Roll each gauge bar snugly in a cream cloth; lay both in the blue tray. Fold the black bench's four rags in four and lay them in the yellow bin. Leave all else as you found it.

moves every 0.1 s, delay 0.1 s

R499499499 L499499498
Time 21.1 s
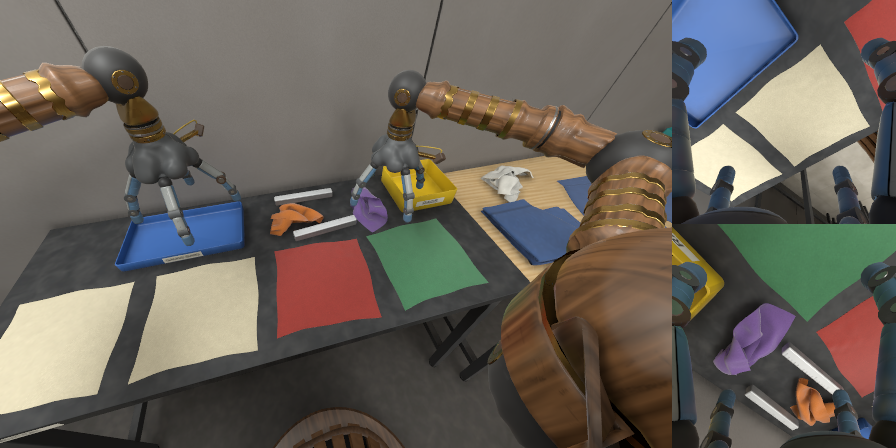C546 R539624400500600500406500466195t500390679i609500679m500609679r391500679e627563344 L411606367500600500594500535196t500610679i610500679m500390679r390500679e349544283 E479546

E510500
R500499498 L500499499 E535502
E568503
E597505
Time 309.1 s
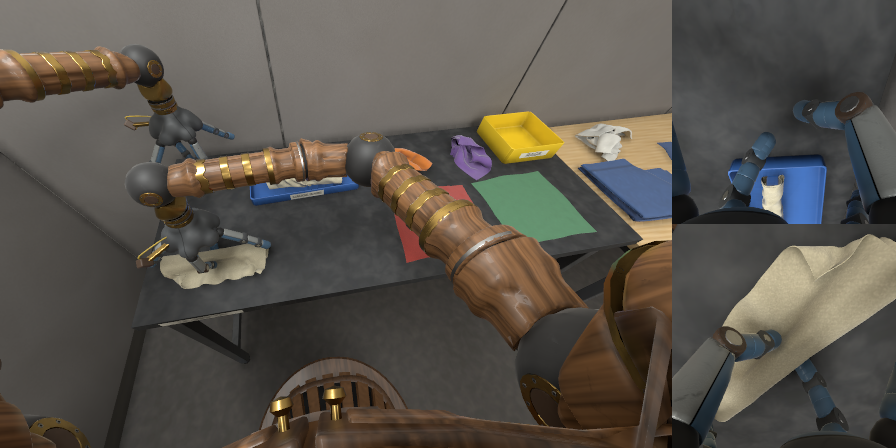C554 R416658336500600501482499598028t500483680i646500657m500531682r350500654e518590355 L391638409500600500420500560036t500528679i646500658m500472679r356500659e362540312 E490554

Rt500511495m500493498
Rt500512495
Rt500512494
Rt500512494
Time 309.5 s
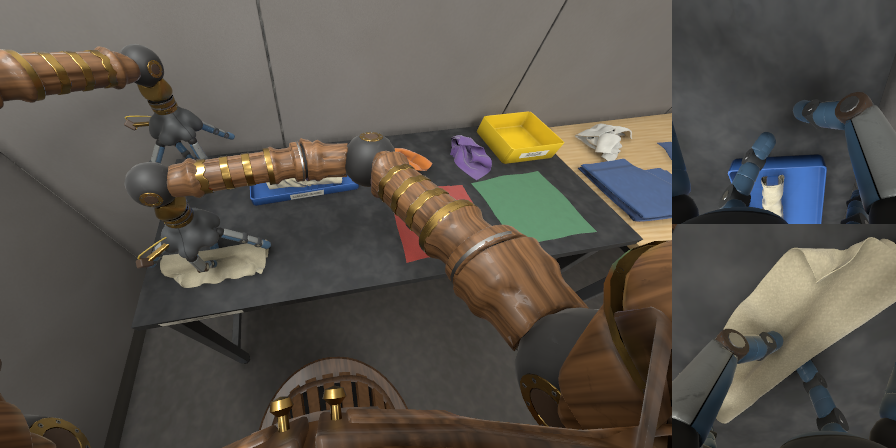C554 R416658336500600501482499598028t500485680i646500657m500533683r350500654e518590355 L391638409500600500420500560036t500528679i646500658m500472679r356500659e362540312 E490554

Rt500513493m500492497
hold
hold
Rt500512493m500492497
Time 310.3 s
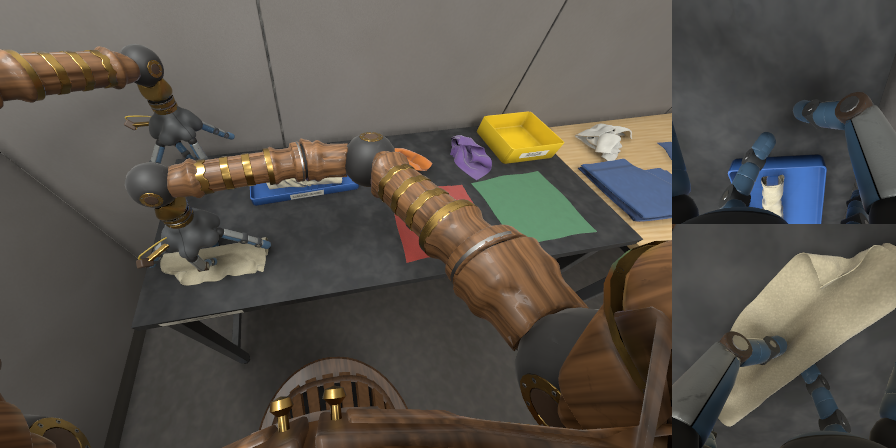C554 R416658336500600501482499598028t500491677i646500657m500539684r350500654e518590355 L391638409500600500420500560036t500528679i646500658m500472679r356500659e362540312 E490554

Rm500492498
hold
Rm499492498
hold
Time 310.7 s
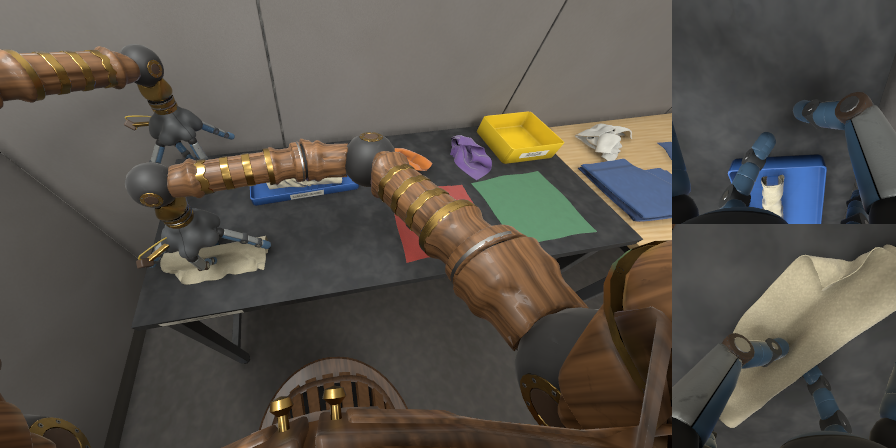C554 R416658336500600501482499598028t500494676i646500657m501541685r350500654e518590355 L391638409500600500420500560036t500528679i646500658m500472679r356500659e362540312 E490554

hold
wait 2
R502499499
R501497499
R501495500
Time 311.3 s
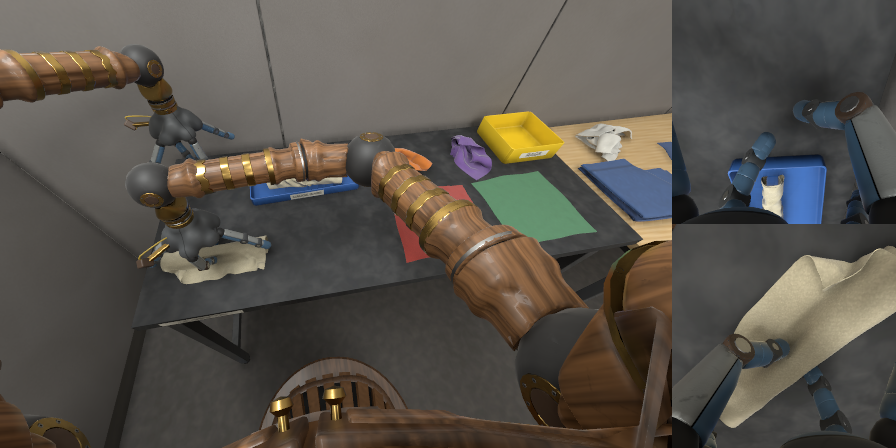C554 R416658336500600501482499598028t500495676i646500657m501542685r350500654e518590355 L391638409500600500420500560036t500528679i646500658m500472679r356500659e362539312 E490554

R501492500
R501491499m500491498
R501491499
R501491499
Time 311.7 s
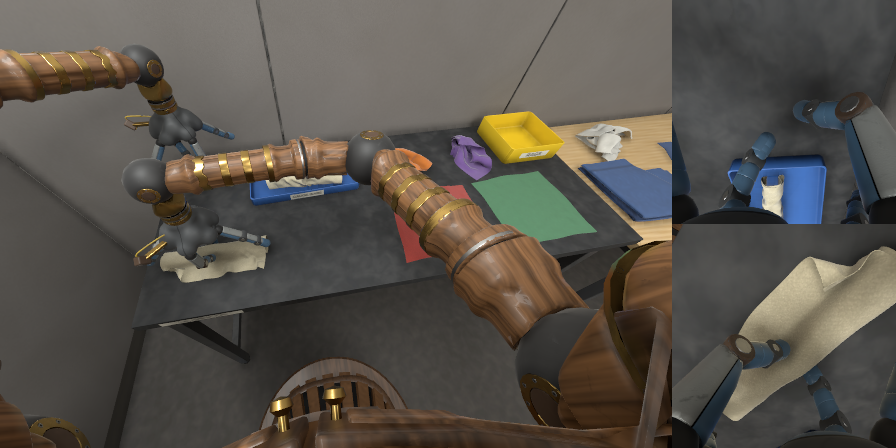C554 R416655336500600501482499598027t500496675i646500657m500543685r350500654e518589355 L391638409500600500420500560036t500528679i646500658m500472679r356500659e362539311 E490554

R501491499
R501491499m500491497
R501491499m500491497
R501492499m500492498
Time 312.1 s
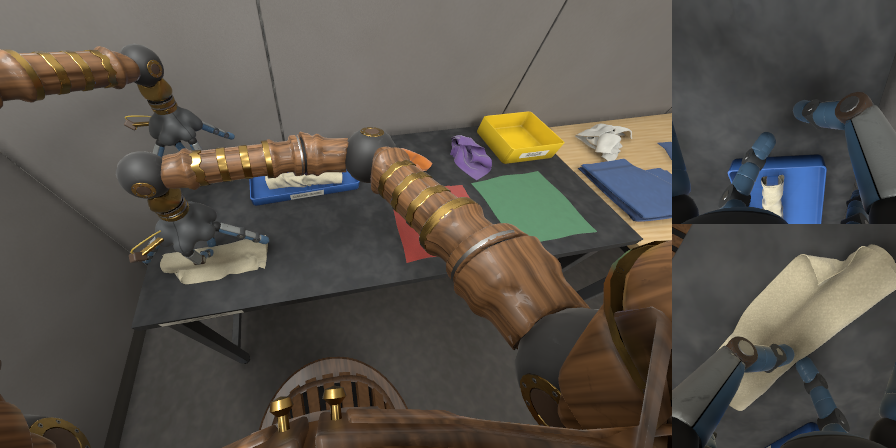C554 R416652336500600501482499598012t500502671i646500657m500533682r350500654e518588355 L391638409500600500420500560036t500528679i646500658m500472679r356500659e362539311 E490554

R501494500m500493498
R501496500m500493498
Rt500501500m500493498e500496501
Rm500494498
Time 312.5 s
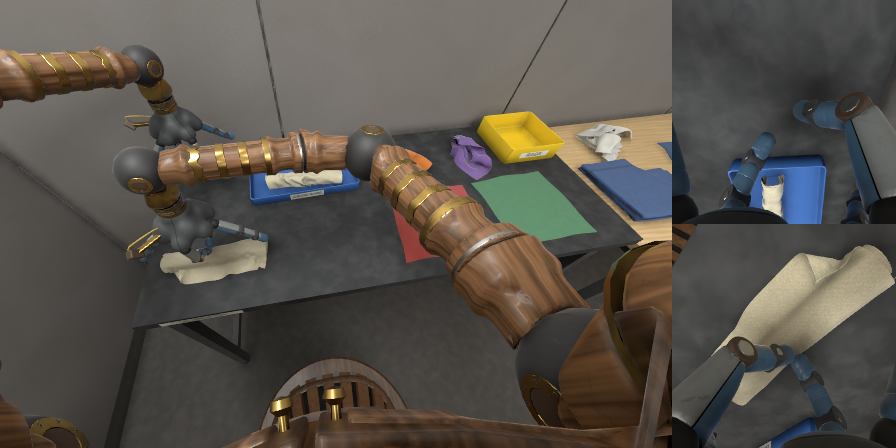C554 R416649336500600501482499598001t500502671i646500657m500523680r350500654e518586356 L391638409500600500420500560036t500528679i646500658m500472679r356500659e362539311 E490554

Rt500501499m500494498
Rt500493503i500500501m500496500r504500504
R501499499500499500500t500482505m500502500
R501499500500498500500t500471507m500509500
